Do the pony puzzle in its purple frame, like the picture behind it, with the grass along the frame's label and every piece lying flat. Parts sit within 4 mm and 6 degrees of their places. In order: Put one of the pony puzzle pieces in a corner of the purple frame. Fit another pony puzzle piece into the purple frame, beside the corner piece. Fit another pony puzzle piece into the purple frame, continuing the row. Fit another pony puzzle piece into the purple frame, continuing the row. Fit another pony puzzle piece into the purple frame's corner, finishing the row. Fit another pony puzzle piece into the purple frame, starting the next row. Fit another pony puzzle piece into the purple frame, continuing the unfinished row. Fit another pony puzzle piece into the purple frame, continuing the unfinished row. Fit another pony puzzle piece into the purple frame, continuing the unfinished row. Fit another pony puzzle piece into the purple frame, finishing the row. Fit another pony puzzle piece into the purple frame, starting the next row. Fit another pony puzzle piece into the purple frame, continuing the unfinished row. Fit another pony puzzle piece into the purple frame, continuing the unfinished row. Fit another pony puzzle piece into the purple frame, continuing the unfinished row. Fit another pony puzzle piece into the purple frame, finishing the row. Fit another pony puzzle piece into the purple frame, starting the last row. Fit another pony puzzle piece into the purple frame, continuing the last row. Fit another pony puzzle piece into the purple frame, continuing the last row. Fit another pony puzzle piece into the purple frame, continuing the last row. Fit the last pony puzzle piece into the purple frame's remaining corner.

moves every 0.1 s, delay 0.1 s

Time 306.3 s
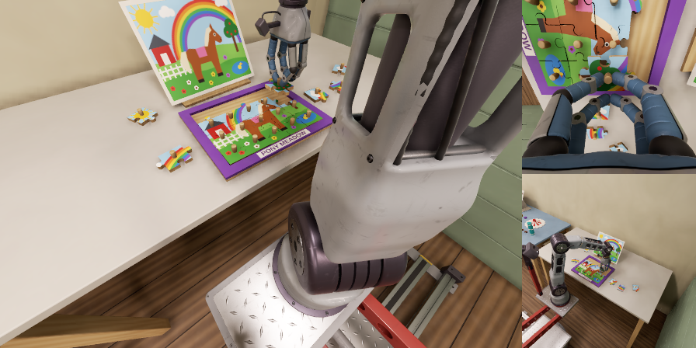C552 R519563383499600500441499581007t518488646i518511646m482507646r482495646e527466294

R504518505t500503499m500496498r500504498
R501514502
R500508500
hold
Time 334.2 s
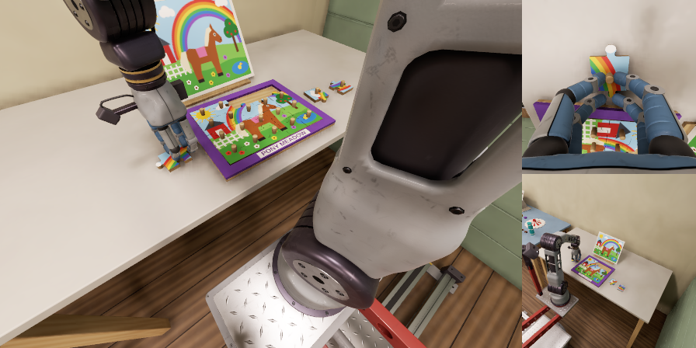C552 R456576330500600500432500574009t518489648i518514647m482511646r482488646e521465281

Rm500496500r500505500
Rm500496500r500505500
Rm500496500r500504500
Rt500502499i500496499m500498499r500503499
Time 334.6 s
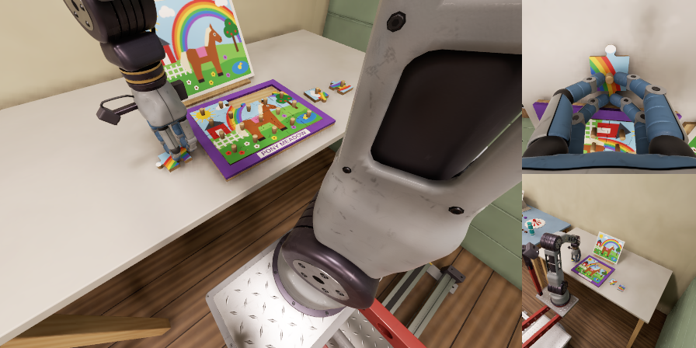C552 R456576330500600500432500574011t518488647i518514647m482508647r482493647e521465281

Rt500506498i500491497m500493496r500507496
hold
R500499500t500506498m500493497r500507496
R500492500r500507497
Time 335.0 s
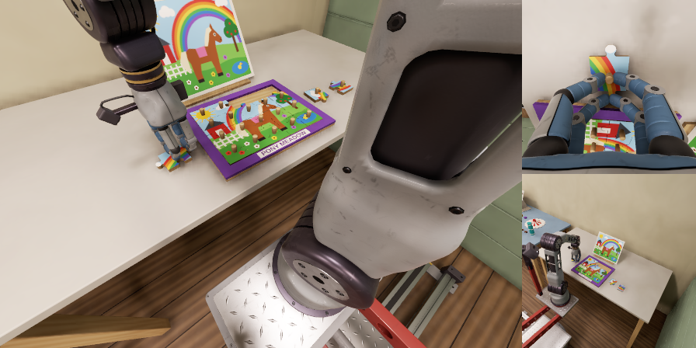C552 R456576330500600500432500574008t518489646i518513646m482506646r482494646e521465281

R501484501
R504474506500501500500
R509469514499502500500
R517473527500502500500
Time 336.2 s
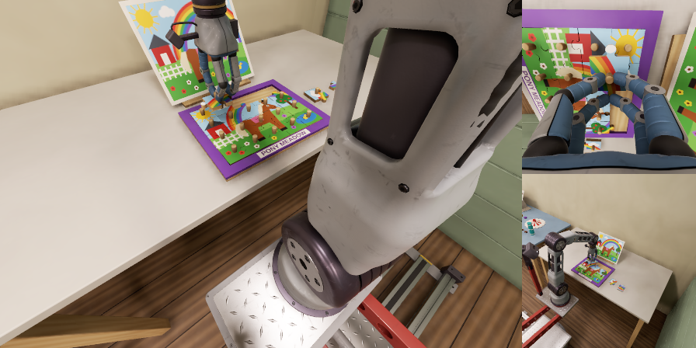C552 R480562366500600499440501580008t518489646i518513646m482507646r482494646e522466288

R523506536
R517511526501501500500
R511515518
R505516509
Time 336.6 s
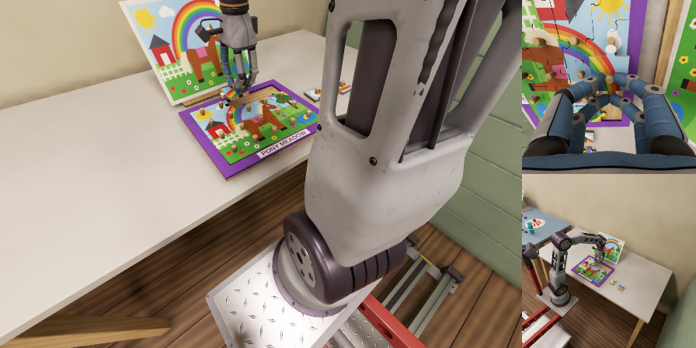C552 R489565380500600500443500582008t518489646i518513646m482507646r482494646e520467297

R501514502
R500508499
hold
hold
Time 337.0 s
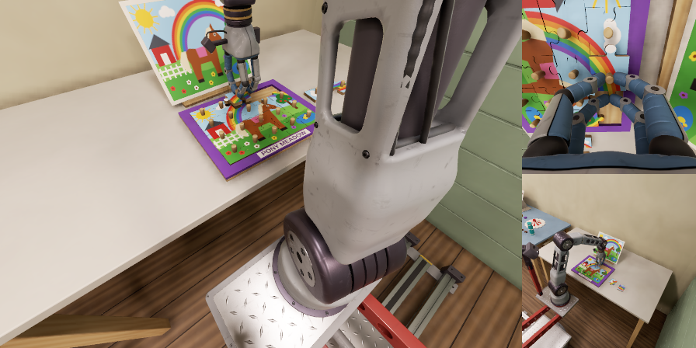C552 R489570381500600500443500582008t518489646i518513646m482507646r482494646e519468300

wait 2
R500502500
R501504500501500500500
R501504500
R501503500
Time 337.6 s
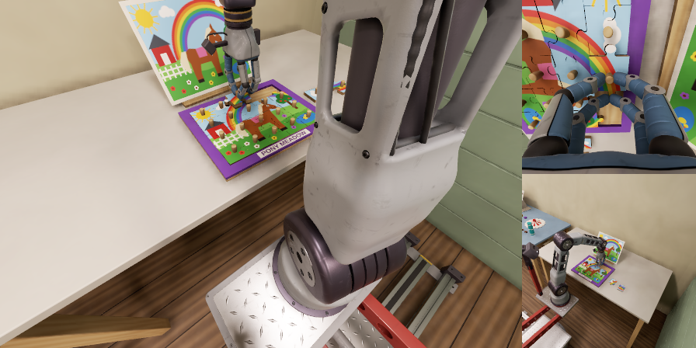C552 R490571381500600501443499582008t518489646i518513646m482507646r482494646e519468300

R500503500
R500503500
R500503500
R500504500
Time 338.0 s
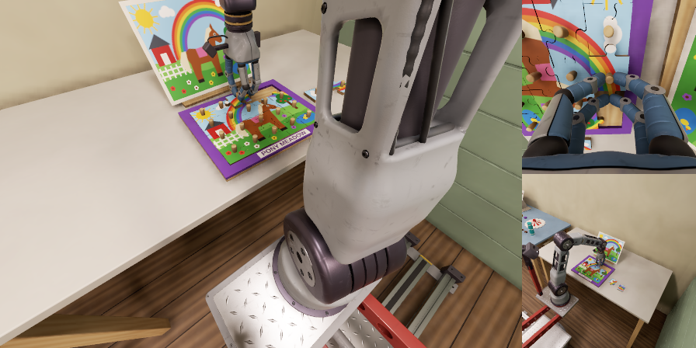C552 R490572381500600501443499582008t518489646i518513646m482507646r482494646e519468301

R500505500500499500500
R500504500
R500503501
hold
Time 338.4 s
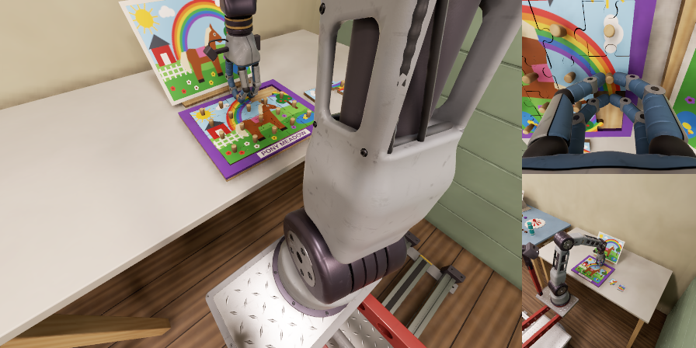C552 R490574381500600501442499581008t518489646i518513646m482507646r482494646e519468301

R500501500
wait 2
Rt500503499i500496499m500497499r500503499
Rt500499500i500499500m500499500r500501500
Ri500501500m500501500r500499500
Rt500499500
Rt500499500i500501500m500501500r500499500
Rt500498500i500502500m500501500r500499500
Rt500494500i500506500m500505500r500495500
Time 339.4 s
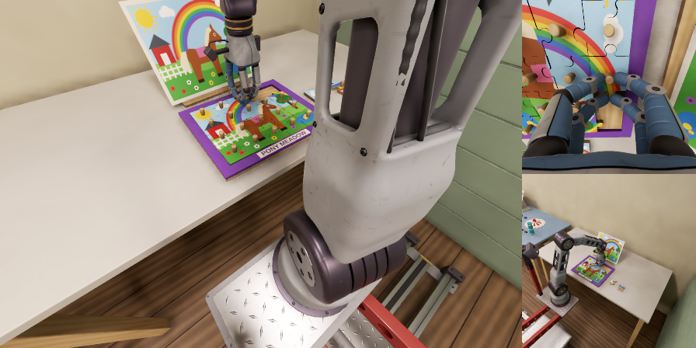C552 R490574381500600501442499581010t518488646i518514646m482508646r482493646e519468302

Rt500492500i500508500m500509500r500490500
Rt500492500i500508500
Rt500494500i500507500
R500496500m500503500
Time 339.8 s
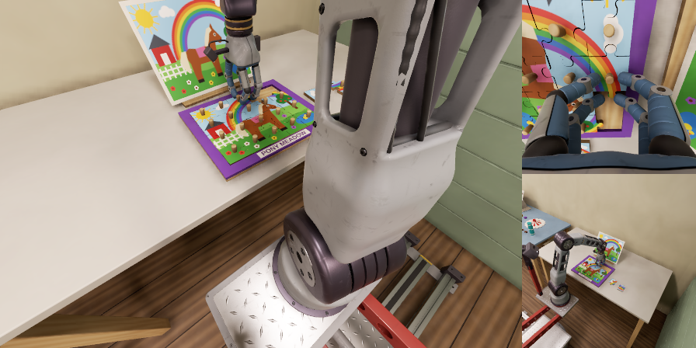C552 R490574381500600501442499581025t518480646i518521646m482516646r482484646e519468302

R500487500t500501500i500498500r500498500
R507479502500502500500t500503500
R519475505500506500500
R534479508500513500500i500496500
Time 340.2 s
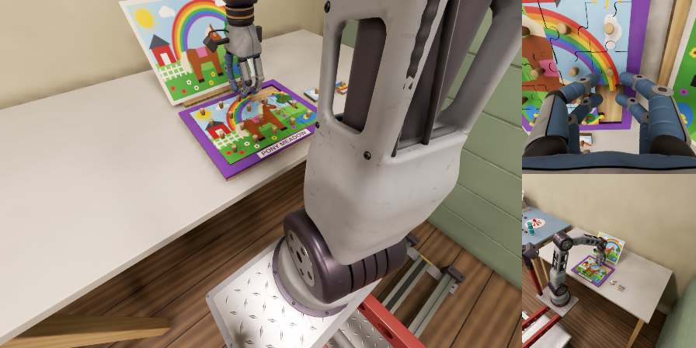C552 R491567381500600501444499583025t518480646i518521646m482518646r482482646e519467299

R546488512500520500500t500502500i500496499m500495499r500505499
R553496513500526500500t500500501i500500501m500500501r500500501
R556499513500530500500i500499500m500499500r500501500
R556500512500533500500t500500501m500503501r500498501
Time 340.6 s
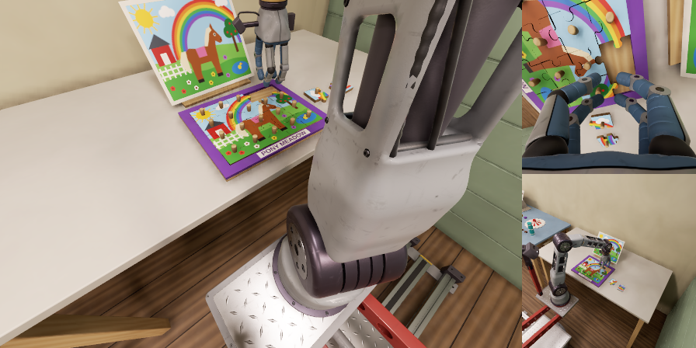C552 R508564386500600501466499594020t518482646i518518646m482515646r482484646e524467298

R555500512499535499500t500501500i500499500m500502500r500499500
R554500512499536499500
R554500512500536499500
R553500513500535499500
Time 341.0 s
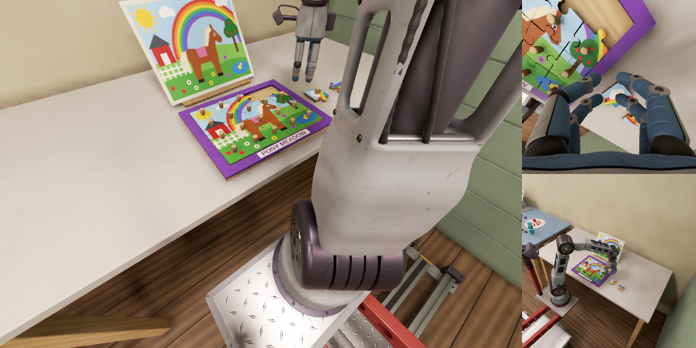C552 R534564391500600500521500598020t518482647i518518646m482518647r482482647e529468302

R552500513500534499500
R550501513500531500500
R548500512500527500500
R543502512500521499500
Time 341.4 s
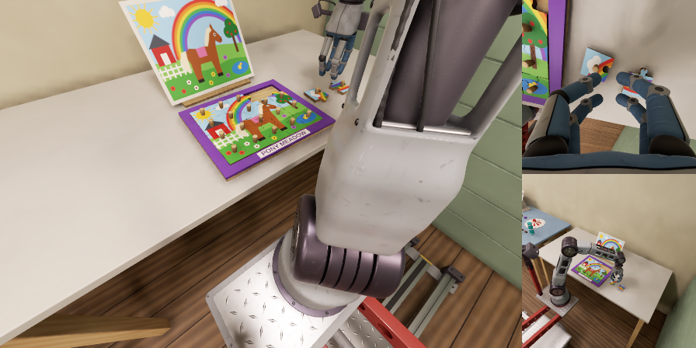C552 R555564396499600500563501578020t518482647i518518646m482518647r482482647e535470308

R536503510500515499500
R527506508500510499500
R518510505
R510510503
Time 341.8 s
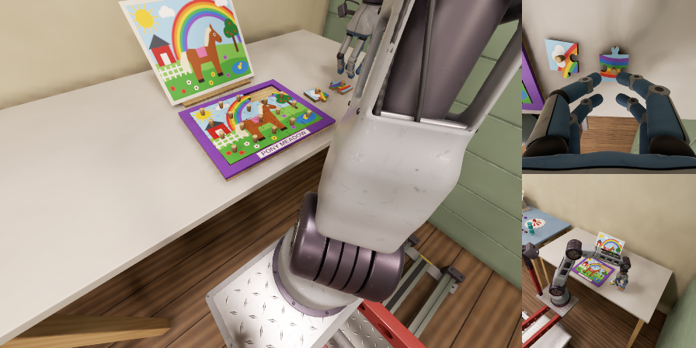C552 R569565400500600499577501563020t518482647i518518646m482518647r482482647e541473314

hold
hold
R499500500
hold
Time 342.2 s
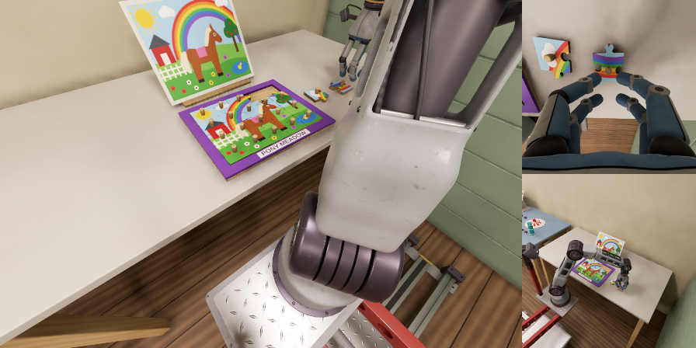C552 R570567400500600500577500563020t518482647i518518646m482518647r482482647e542474316

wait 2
R500506500
R500513500
R500517500
R500516500t500502500i500499500m500498500r500502500
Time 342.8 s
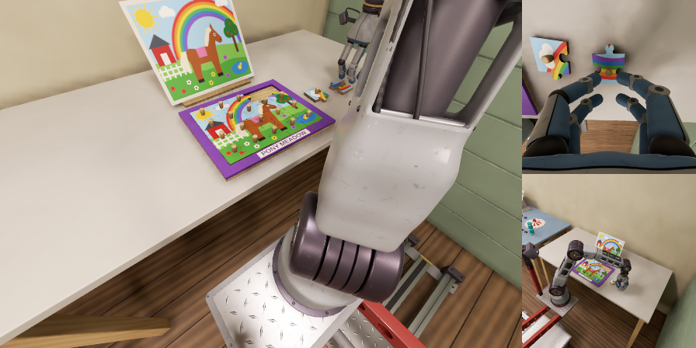C552 R570570400500600500577500564020t518482647i518518646m482518647r482482647e542474317

R500515500t500506500i500495500m500495500r500505500
R500512500
R500507500t500506500i500495500m500495500r500505500
Rt500506500i500495500m500495500r500505500
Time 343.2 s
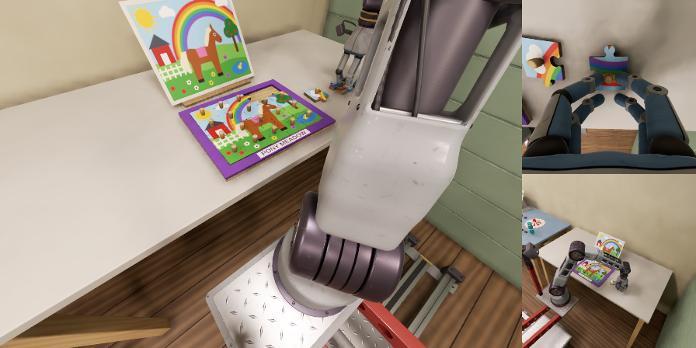C552 R570576400500600499577500564012t518487647i518515647m482515647r482486647e543475319

R500500500t500503500i500498500m500495500r500505500
Rt500500499i500500499m500495500r500505500
Ri500500499m500495500r500505500
Rm500495500r500505500
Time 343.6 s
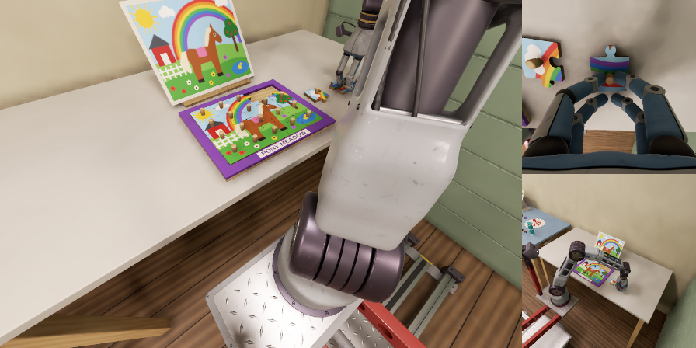C552 R570576400500600500577500564009t518489647i518514647m482509647r482491647e543475319

Rt500505499i500495499m500497498r500503498
Rt500508498i500490497m500493496r500507496
hold
Rr500507497
hold
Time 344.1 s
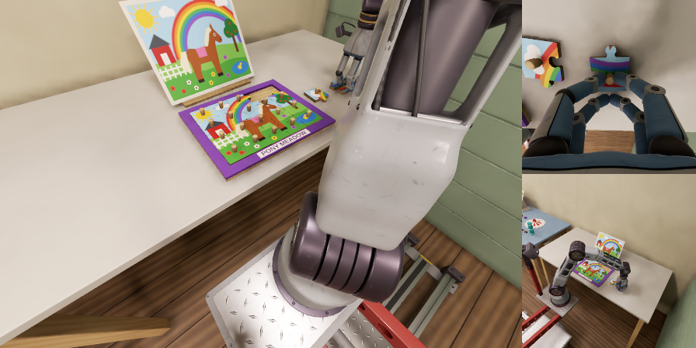C552 R570576400500600500577500564008t518490647i518514647m482506646r482494646e543475319

R500499500
R500493500
R499484500500499500500
R495474500500490500500
R489468499500479500500
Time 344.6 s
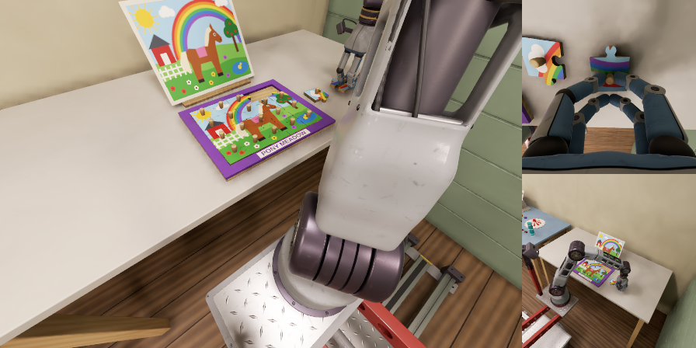C552 R570573400500600500577500564008t518490647i518514647m482506646r482494646e542474318

R480473498500469500500
R472482497500463500500
R468492497499461500500
R469496497499460500500
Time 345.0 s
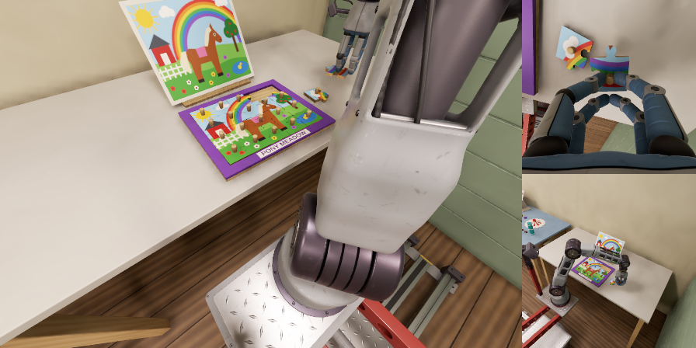C552 R562563400500600500546500589008t518490647i518514647m482506646r482494646e539472313

R471499498500460501500
R471499499500460501500
R471500499500460500500
R471501499500460500500
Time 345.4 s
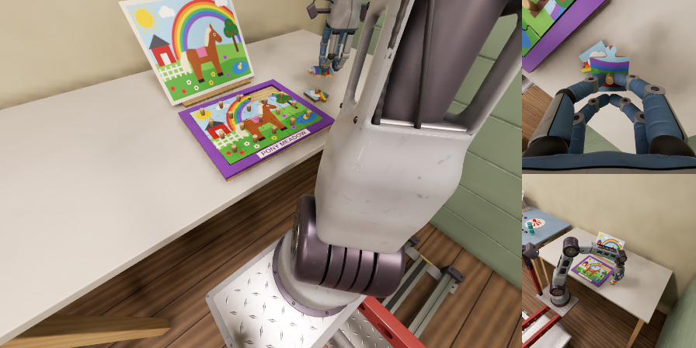C552 R550562399500600500491500600008t518490647i518514647m482506646r482494646e534471310

R471500498500461501500
R470500498500461501500
R469500498500460500500
R468500497500460500500
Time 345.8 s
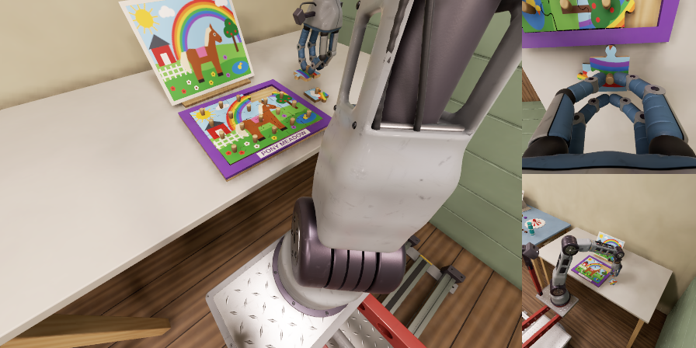C552 R538562398500600500438500579008t518490647i518514647m482506646r482494646e531470309

R467500496500460500500
R467500496500460500500
R466500495500460500500
R464500494499460501500
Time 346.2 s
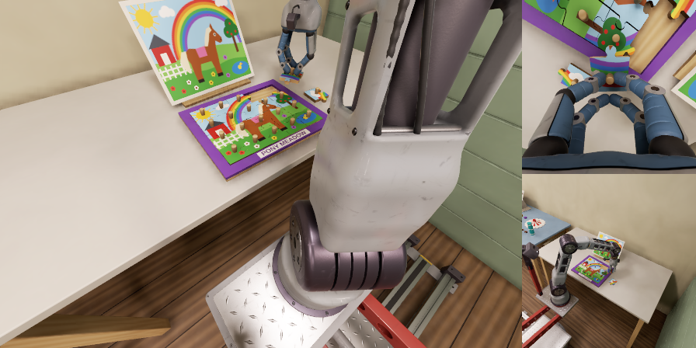C552 R524562397500600500405500532008t518490647i518514647m482506646r482494646e527469307

R462500492500460501500
R460501491500461500500
R458502489500463500500
R459505489500466500500
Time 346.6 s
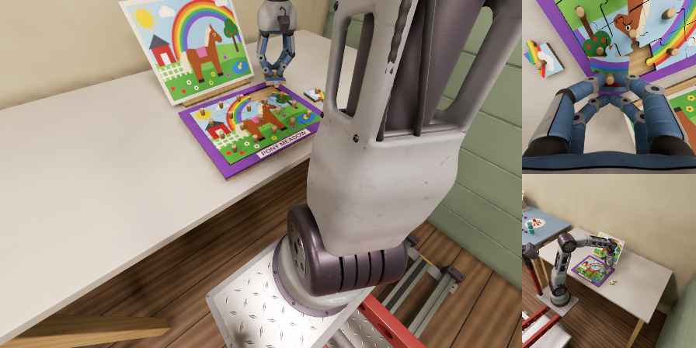C552 R509562394500600500403500476008t518490647i518514647m482506646r482494646e524469305

R468511491500477501500
R479516494500488501500
R490517498
R497513499500498500500
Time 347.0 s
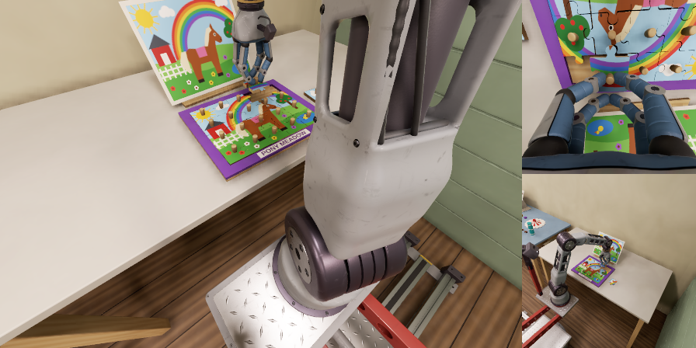C552 R495566390500600500417500444008t518490647i518514647m482506646r482494646e520469305

R500508500
hold
hold
hold
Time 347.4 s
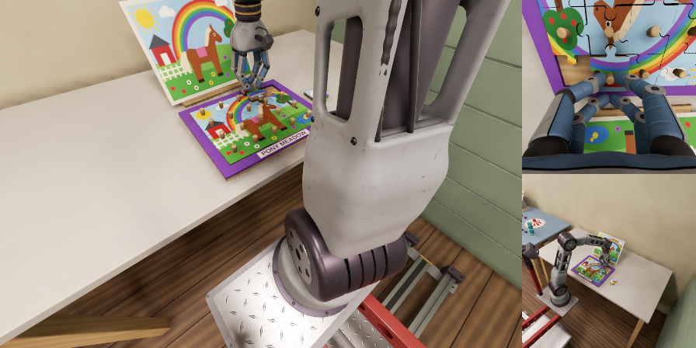C552 R494570390500600500418500443008t518490647i518514647m482506646r482494646e519470307

hold
R501502501500502500500
R502504501
R501505501
R500503500
R500503500
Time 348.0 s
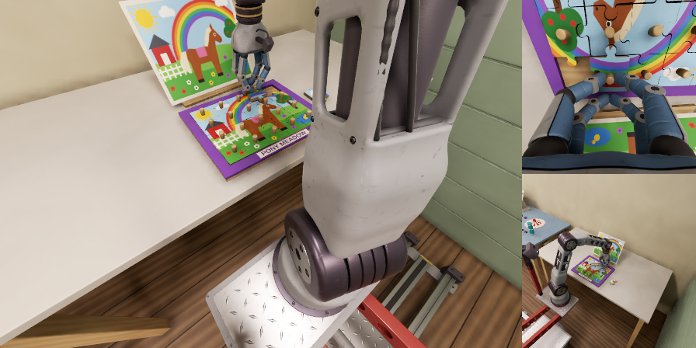C552 R495571391500600500417500444008t518490647i518514647m482506646r482494646e519470307

R500503500
R500504500
R500504500
R500504500
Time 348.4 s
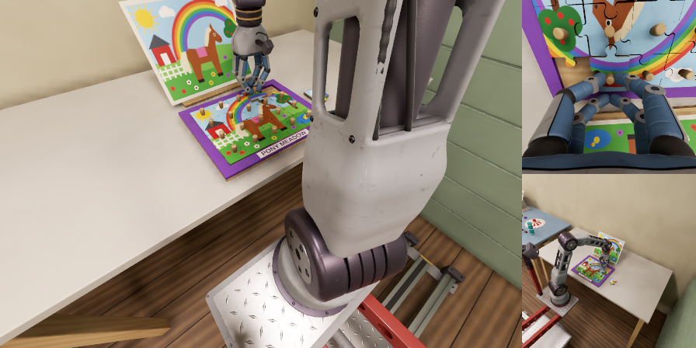C552 R495573391500600500417500444007t518490647i518513647m482506646r482494646e519470308

R500504500
R500504500500499500500
hold
R500501500
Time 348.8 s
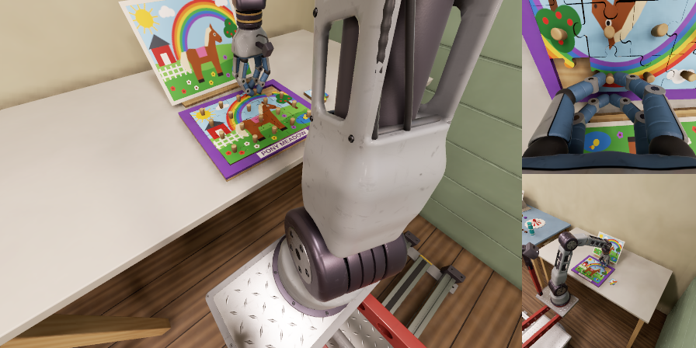C552 R495574390500600500417500444008t518490647i518513647m482506646r482494646e519470308

R500501500
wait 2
Rt500503499i500495499m500497499r500503499
Rt501500500i500499500m500499500r500501500
Rt500499500i500501500m500501500r500499500
Rt500499500
Rt500499500i500501500m500501500r500499500
Rt500498500i500502500m500501500r500499500
Rt500494500i500506500m500505500r500495500
Rt500491500i500509500m500509500r500490500
Ri500509500
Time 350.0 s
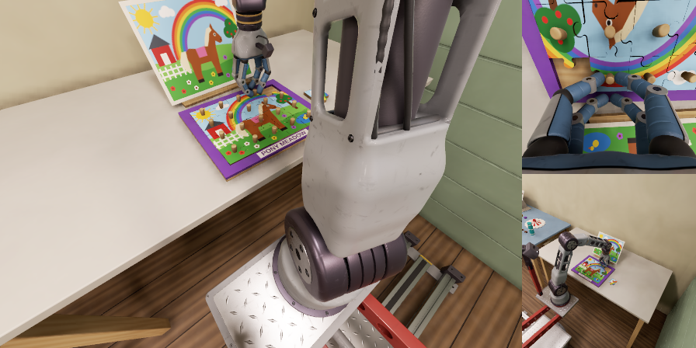C552 R495574390500600500418500443015t519486647i518517646m482510646r482490646e519470308

Rt500497499i500508500m500506500
Ri500507500
Rt500501500i500502500
Ri500497501
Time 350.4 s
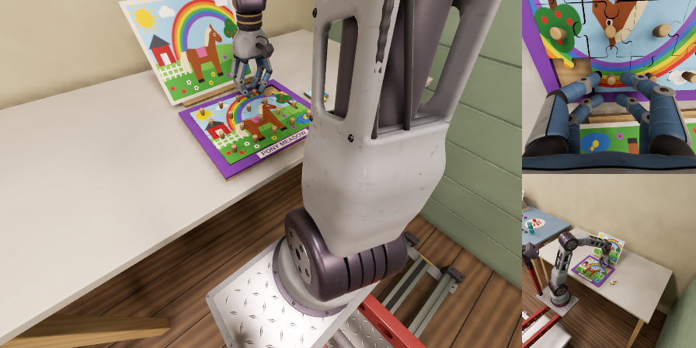C552 R495574390500600500418500443028t519481646i518525646m482517646r482483646e519470308

Ri500497501
Ri500496500
Ri500495500
R500497500t500501500i500498500r500501500
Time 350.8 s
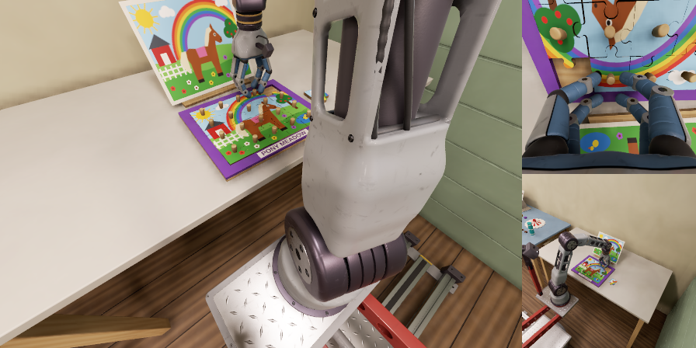C552 R495574390500600500418500443025t519482646i518523646m482517646r482483646e519470308

R500488500t500504499i500494499m500494499r500506498
R507481501t500500501i500498500m500501500r500499500
R518477503t500499500i500498500
R532481505500501500500m500503501
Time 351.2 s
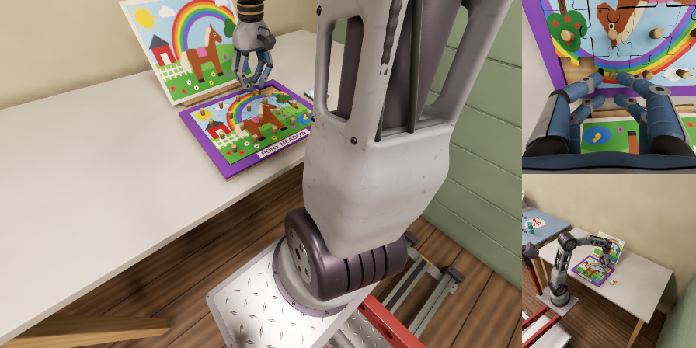C552 R496568390500600500418500443019t519483647i518518646m482516646r482485646e519469306

R545489507500502500500t500499500
R553496508500503500500
R555499508500503499500
R553500508500503499500
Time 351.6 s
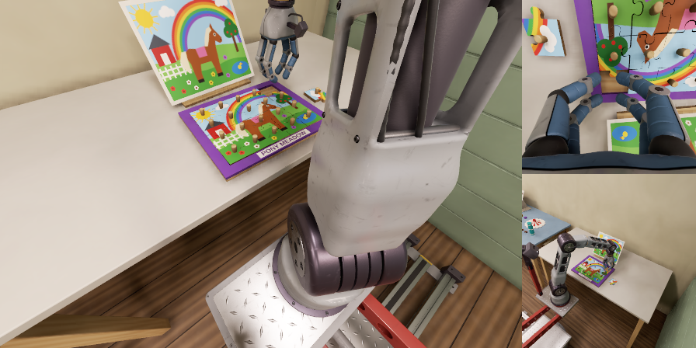C552 R515565393499600500416500446020t519482647i518518646m482518647r482482646e525469305

R550501508500503499500
R544501507500502500500
R538502505500502500500
R529504504
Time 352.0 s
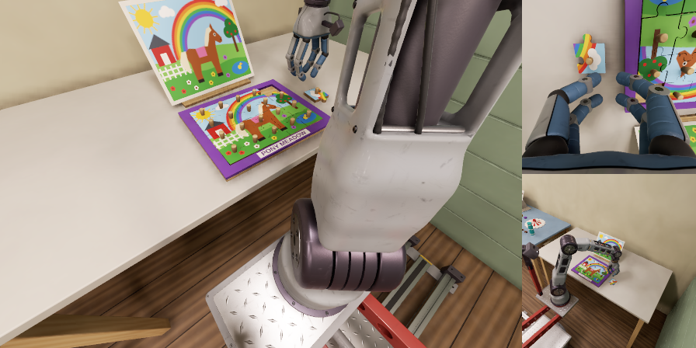C552 R535565396499600500414499449020t519482647i518518646m482518647r482482646e530469307

R520507503
R511508502
hold
hold
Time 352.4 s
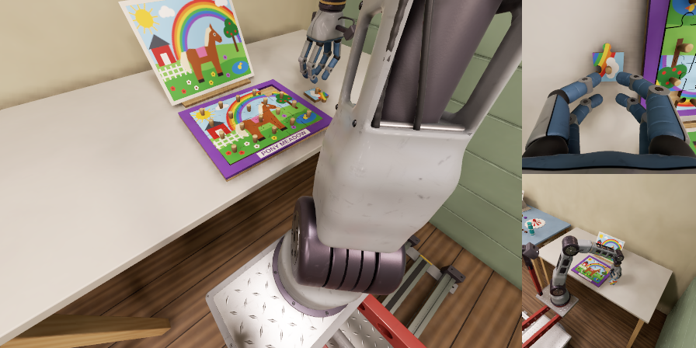C552 R543567397499600500414500449020t519482647i518518646m482518647r482482646e533470309

hold
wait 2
R500506500
R500512500
R500517500
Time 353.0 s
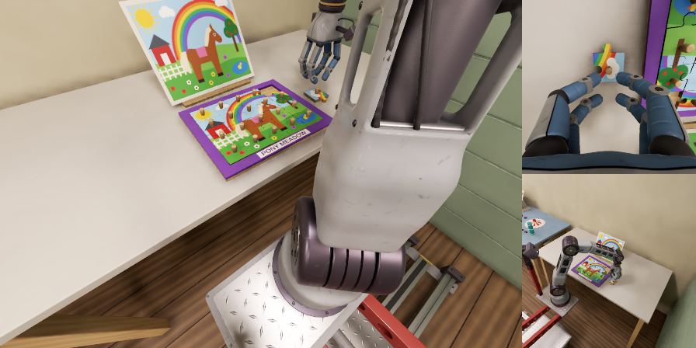C552 R543568397500600500414500449020t519482647i518518646m482518647r482482646e533470310

R500517500t500502500i500499500m500498500r500501500
R500514500t500505500i500496500m500495500r500504500
R500510500t500505500m500495500
R500506500t500505500i500496500m500495500r500504500
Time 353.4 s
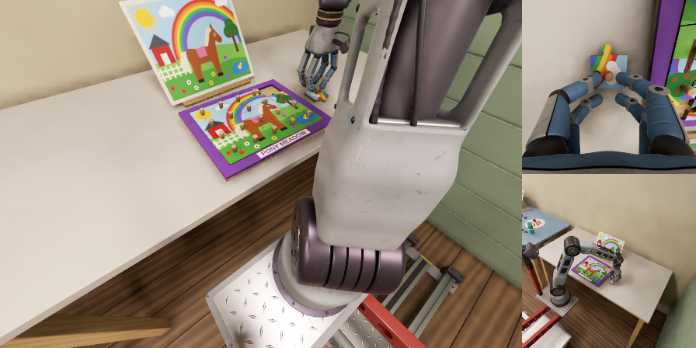C552 R543575397500600500414500449017t519484647i518517646m482516647r482483646e533471312

Rt500505500i500495500m500495500r500504500
Rt500505500m500495500r500504500
Rt500500499i500501500m500495500r500504500
Rt500499499i500501500m500495500r500505500
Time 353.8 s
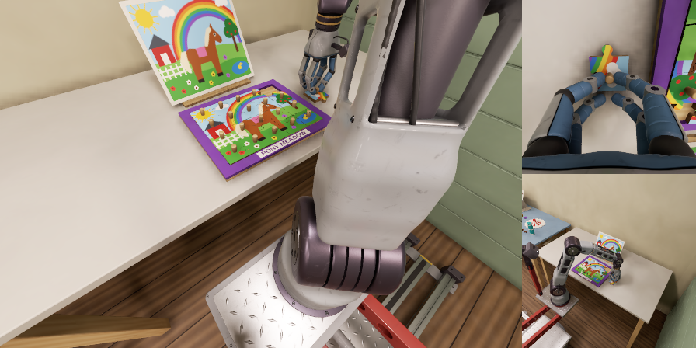C552 R543576397500600500414500449009t519489647i518514647m482511647r482488646e533471313

Rm500495499
Rm500496500r500505500
Rr500505500
Rt500503499i500494498m500495498r500505498
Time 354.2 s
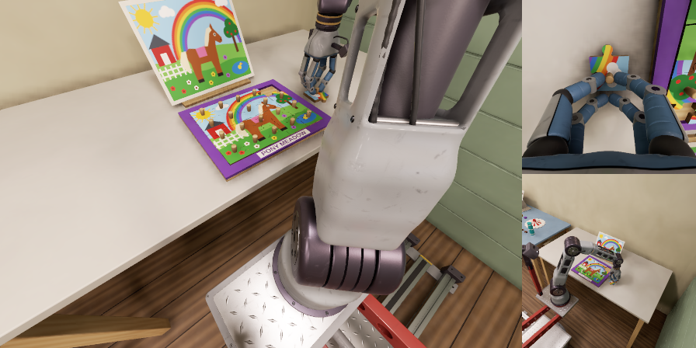C552 R543576397500600500414500449011t519488646i518515647m482506647r482491647e533471313

Rt500506498i500490496m500491495r500508496
Rt500506498m500490495
R500499500t500506498i500492497
R500492500
